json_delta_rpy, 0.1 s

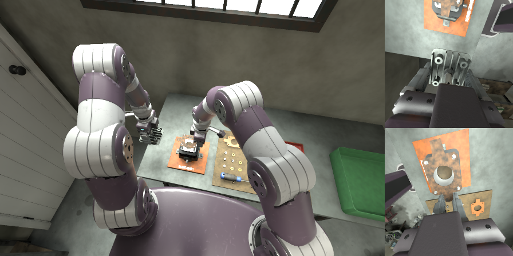R 422 64 971, 1 0 -100, 100 0 1, 20. L 391 288 1023, -1 0 -100, -100 0 1, 80. Base. Camera 12 17 1720, 54 11 -84, 21 -98 0

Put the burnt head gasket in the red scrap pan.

{"right": {"position": {"x": 2.4, "y": -9.2, "z": 10.3}, "rotation": {"roll": 0.0, "pitch": -0.1, "yaw": -4.0}, "grip": 0.00}, "left": {"grip": 0.75}}
